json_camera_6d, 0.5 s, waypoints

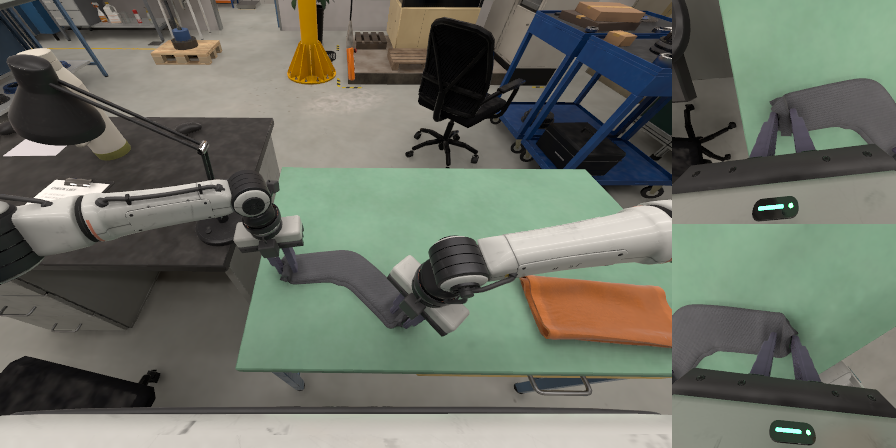R 145 200 537, -6 57 82, 62 66 -41, 28. L -121 107 610, 9 61 79, 99 -12 -2, 23. Base. Head 0 52. Camera 705, 0 -62 -78
{"right": {"position": [0.145, 0.200, 0.537], "rotation": [0.780, -0.488, 0.392, 0.623, 0.663, -0.414], "gripper": 0.028}, "left": {"position": [-0.121, 0.107, 0.610], "rotation": [-0.083, -0.781, 0.619, 0.992, -0.122, -0.020], "gripper": 0.023}, "base": [0.000, 0.000, 0.000], "head": [-0.001, 0.900]}

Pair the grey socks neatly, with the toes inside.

{"right": {"position": [0.144, 0.199, 0.538], "rotation": [0.780, -0.486, 0.394, 0.623, 0.662, -0.417], "gripper": 0.018}, "left": {"position": [-0.119, 0.107, 0.611], "rotation": [-0.082, -0.781, 0.619, 0.992, -0.122, -0.023], "gripper": 0.015}, "base": [0.000, 0.000, 0.000], "head": [-0.003, 0.899]}
